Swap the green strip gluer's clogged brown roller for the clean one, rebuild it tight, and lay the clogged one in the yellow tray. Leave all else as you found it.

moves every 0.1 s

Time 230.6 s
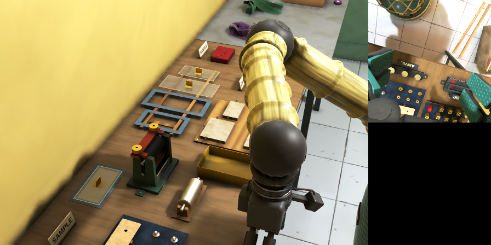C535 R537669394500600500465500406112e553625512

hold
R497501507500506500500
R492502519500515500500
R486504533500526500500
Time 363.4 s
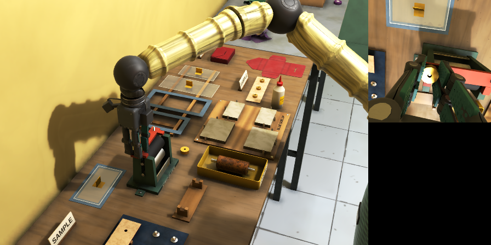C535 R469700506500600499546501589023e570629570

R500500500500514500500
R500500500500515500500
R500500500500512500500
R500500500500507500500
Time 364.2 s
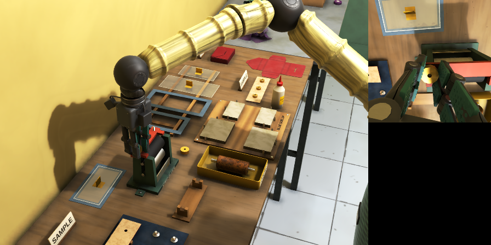C535 R469700506500600499564501577025e570627569

hold
hold
R500494499
R500482499
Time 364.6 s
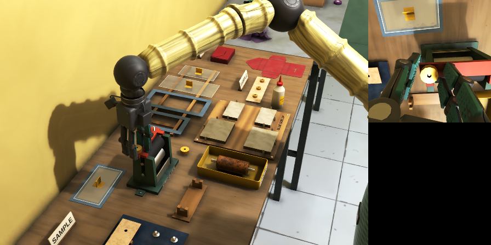C535 R469699507500600499565501576042e570626569

R502472502500493500500
R506470506500478500500
R511478512500465500500
R517490520500457500500
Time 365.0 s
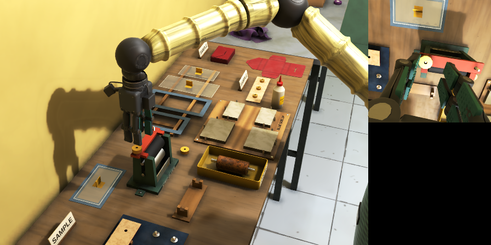C535 R471688509500600499540501592042e574625572

R522501524500452500500
R523507525500449500500
R522510523500449500500
R520510522500449500500
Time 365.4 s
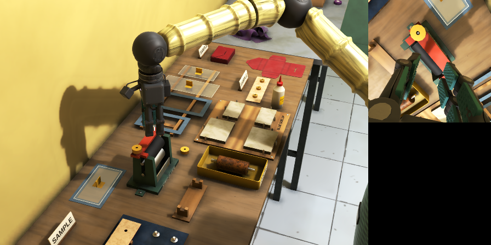C535 R481690520500600499467501595042e581632586

R520509522501449500500
R521510522501449499500
R521510521500449499500
R520510521500449499500e517523526
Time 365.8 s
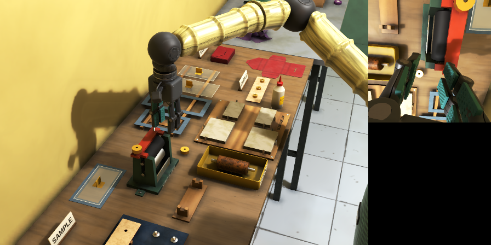C535 R489694529500600500411500546042e588640598

R520510522500449500500e517524525
R519513522500449500500
R518516520500449500500
R516522516500449499500
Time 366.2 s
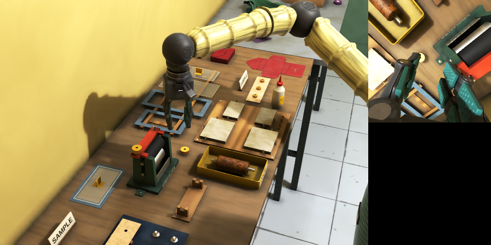C535 R498700539499600499404499471042e595650609

R512528512500449499500
R507533508500450500500
R504531504500455500500e501526509
R502524501500466500500
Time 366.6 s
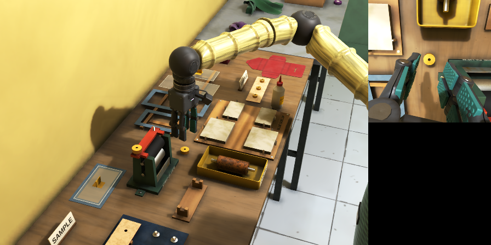C535 R501711543500600499441499419042e598660614

R500516500501479500500
R500507499501491500500
hold
hold
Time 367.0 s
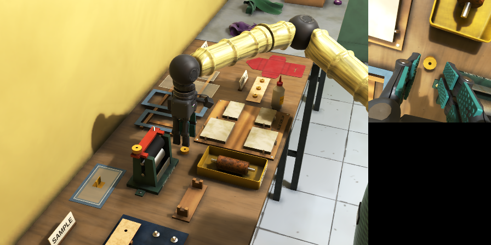C535 R501717543500600500465500406042e597663615

hold
R501509499
R501519499
R501523499
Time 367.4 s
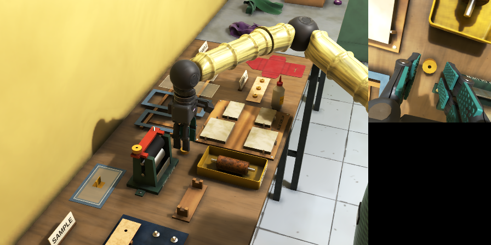C535 R502721543500600500465500406042e597665615

R500522500
R500517499
R500513499
hold
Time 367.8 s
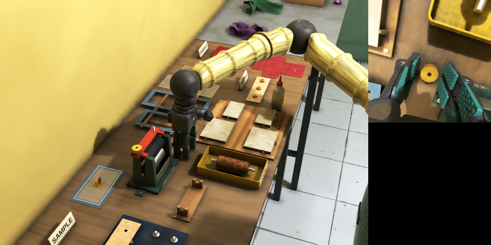C535 R502729543500600500465500406042e597668615

R500502500
R500500500499500500471
hold
hold
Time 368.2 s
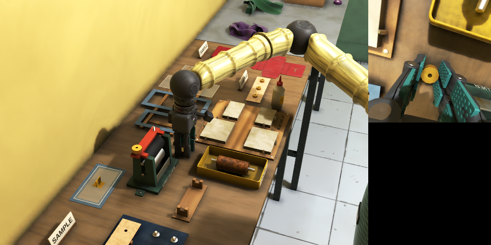C535 R502730543500600499465499406026e597668616

R500499499
hold
hold
hold
R500488499500499500500
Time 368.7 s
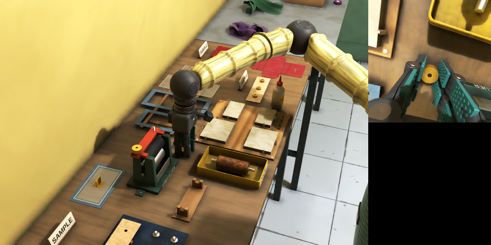C535 R502730543500600499465499406023e597668616

R500474499500497500500
R500461500501495500500
R498453499501493500500e499483495
R491451496500491500500
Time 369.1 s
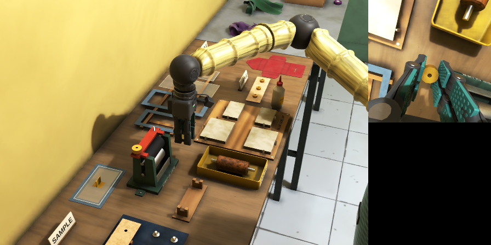C535 R501715543500600499471499404023e597662614

R484454493500490500500
R475459489500490500500
R468464486500490500500
R465469485501491500500
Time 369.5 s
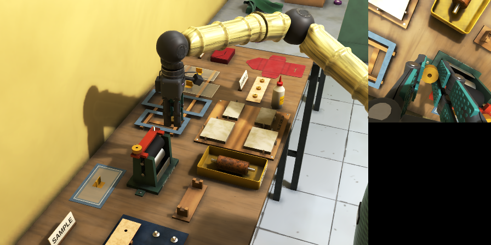C535 R491697539500600499486499401023e589654606

R465472485501492501500
R473478487500494501500
R481485491500496501500
R490493496
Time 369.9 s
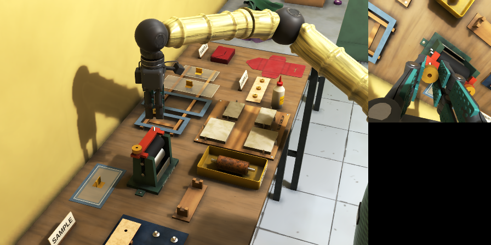C535 R479687533500600499496499400023e579650596

hold
R500499500
hold
R500502500
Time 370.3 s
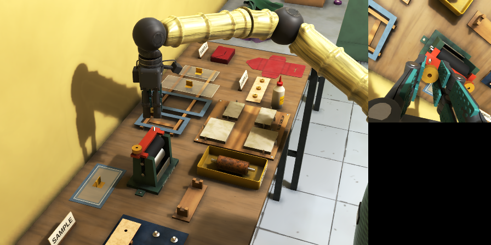C535 R479686533500600499496499400023e579649595

R500512500
R500522500
R500523500
R501518499
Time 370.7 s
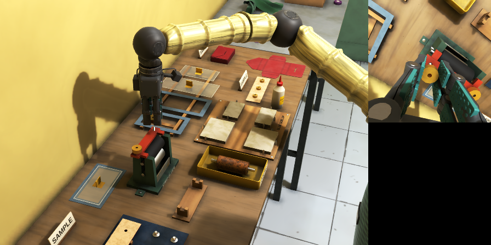C535 R478694533500600499496499400023e579653597

R501509499
hold
hold
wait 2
R500500500
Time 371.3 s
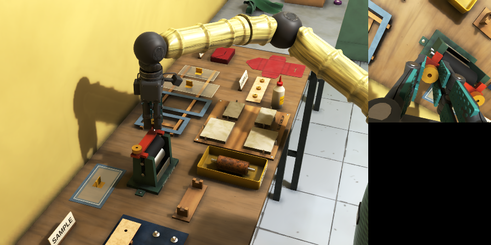C535 R479696533500600499496499400023e579654597

R500502500
R500503499e499506501
R500504499
R500505500
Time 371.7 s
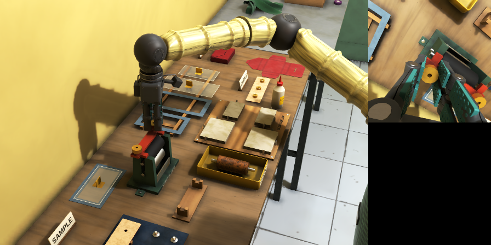C535 R479698533500600499496499400023e578655597

R500504500
R500504500
R499505500
R499505500
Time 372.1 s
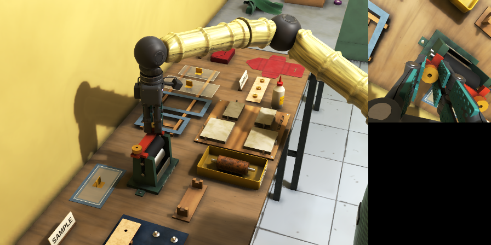C535 R479699533500600499496499400023e578656598

R500500500
R499500500
hold
hold
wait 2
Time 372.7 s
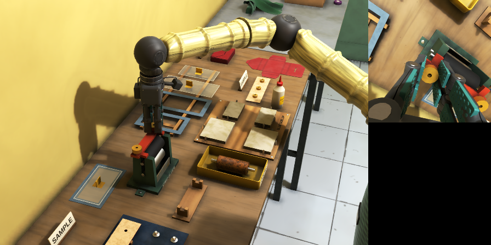C535 R479699533500600499496499400023e578656598

R499500500500517500500
R499500500500535500500
R499500500500546500500
R499500500500550500500
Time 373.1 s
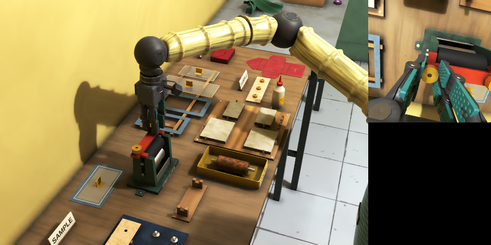C535 R479699533500600499447499415023e579653597

R499500500500552500500
R499500500500553500500
R499500500500554500500e502492498
R499500500500553500500
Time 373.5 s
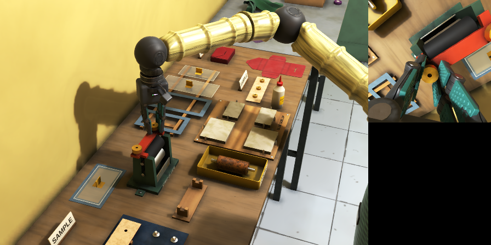C535 R479699533500600499403499478023e580649596

R499500500500554500500
R499500500500553500500
R499500500499553500500
R499500500499554500500
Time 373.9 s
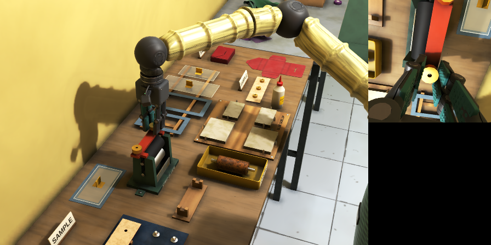C535 R479699533499600499416500554023e582643595

R499500500500553500500
R499500500500553499500
R499500500500554500500
R499500500500553500500
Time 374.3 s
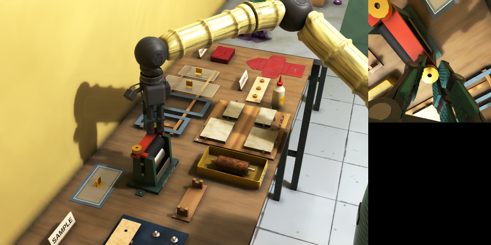C535 R479699533500600499478500598023e583637592

R499501501500553500500
R499501501499553500500e503488494
R499501501499554500500
R499501501500554500500
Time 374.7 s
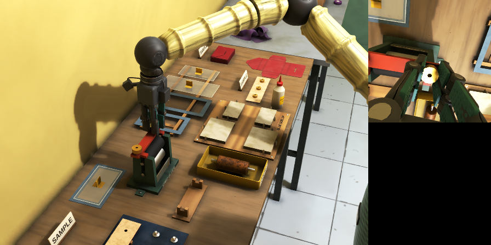C535 R479699533500600499545501589023e584631589

R499501501500556500500
R499501500500556500500
R499501501500556500500
R499501501500556500500
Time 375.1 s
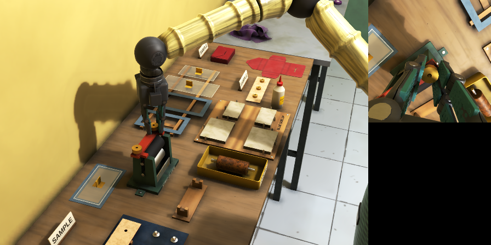C535 R479700532500600499599500517023e586622583

R500501501500554500500
R500501501500548500500
R500501501500539500513
R500501501500522500500e500495495
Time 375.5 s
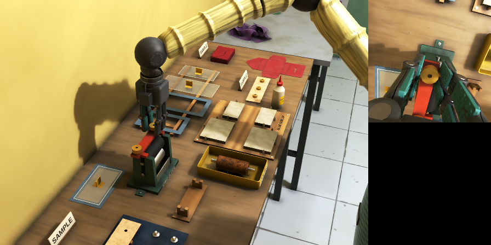C535 R479700533500600499591500459029e587615577

hold
R500499500
R500499499500494500500
R500499499500479500500
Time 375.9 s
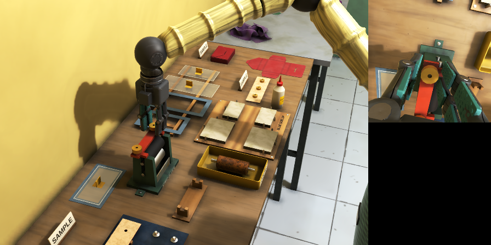C535 R479700533500600499590500456036e587615577

R500501500500464500500
R500501500500453500500
R500500499500447500500
R500500500500446500500
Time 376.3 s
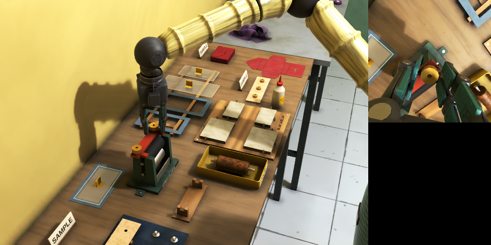C535 R479700533500600499598500519036e586622583

R500500500500445500500
R500500500500444500500
R500500499500444501500
R500501499500447501500
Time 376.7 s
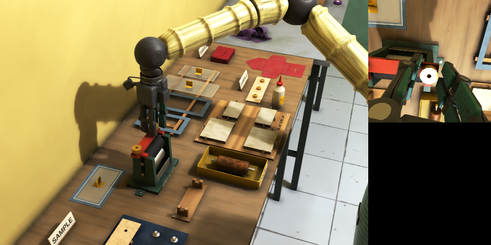C535 R479700533500600499552501585036e585630589

R500501499500448500500
R500500500500448500500
R500500500500447500500
R500500500500447500500
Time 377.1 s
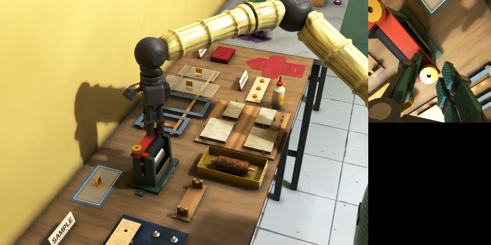C535 R479700533500600499467501594036e583637592

R500500499500448500500
R500501499500448500500
R500500499500447501500e496517507
R500500500500448501500
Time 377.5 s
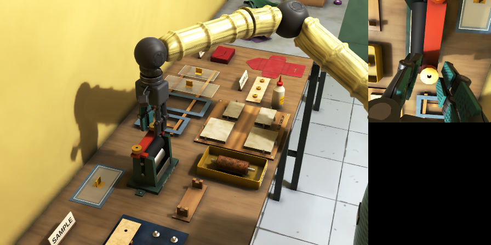C535 R479700533500600499410500543036e582643595

R500500500500448500500
R500500499501447500500
R500500499501447500500
R500500499500447500500
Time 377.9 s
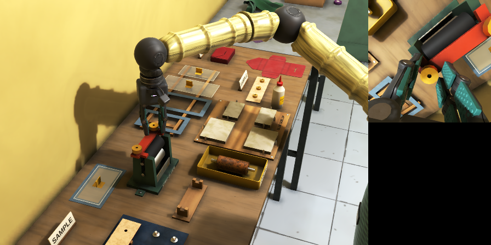C535 R479700533500600499406500467036e580649596

R500500500500448500500
R500500500500447500500
R500501499500447500500e497514503
R500500499500449500500
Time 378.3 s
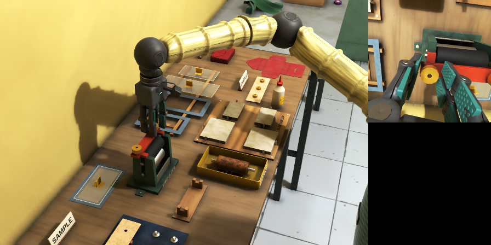C535 R479700533500600499448499414036e579654597

R500500500500454500500
R500499500500466501500
R501500499500483500500
R500500499500495500500
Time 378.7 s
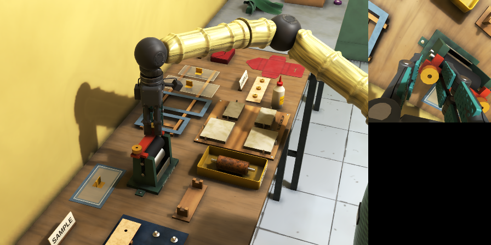C535 R479700533500600499496499400036e579656598

R500500500
R500500500500500500481
hold
hold
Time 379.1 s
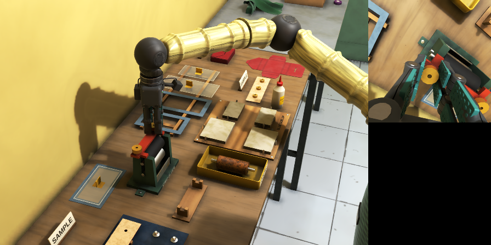C535 R479700533500600499497499400024e579656598

hold
hold
hold
R500500500500518500490
R500500500500536500500
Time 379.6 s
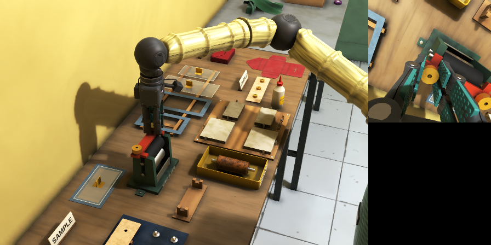C535 R479700533500600499479499402024e579656598

R500500500500545500500
R500500500500550499500e501493498
R500500500500553499500
R500500500500552500500
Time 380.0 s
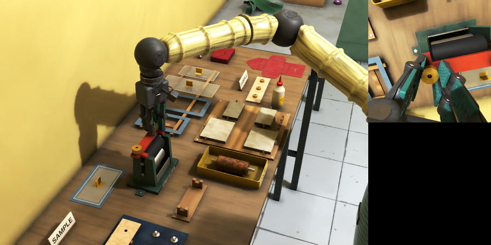C535 R479700533500600499424499435024e580652597

R500500500500552500500
R500500500500553499500
R500500500500553499500
R500500500500553499500
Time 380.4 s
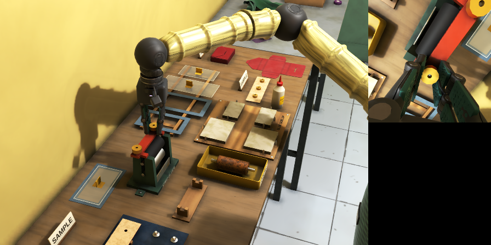C535 R479700533500600499400500508023e581646596

R500500500500552499500e502490496
R500500500500552500500
R500500500500552500500
R500500500500552499500
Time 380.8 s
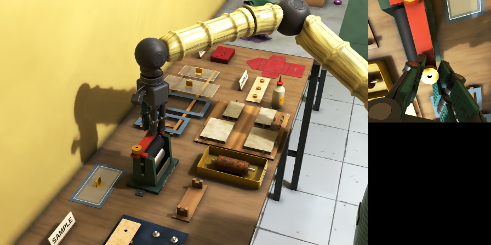C535 R479700533499600499443500582023e582641594

R500500500500553499500
R500500500500553500500
R500500500500552500500
R500500500500552500500e502488494
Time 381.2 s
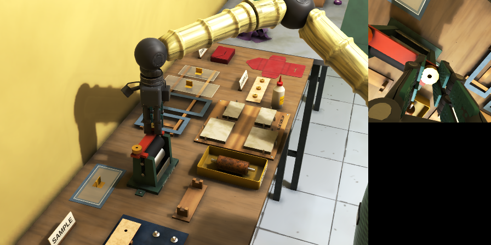C535 R479700533500600499517501598023e584634591

R500500500500553500500
R500500501500554500500
R500500501500554500500
R500500501499556500500
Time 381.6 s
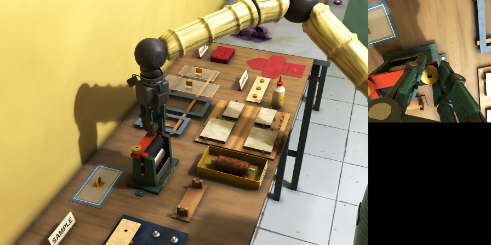C535 R479700533500600499583501555023e585628587

R500500501500555500500
R500500501500555500500
R499500501500553500500
R500500501500548499500
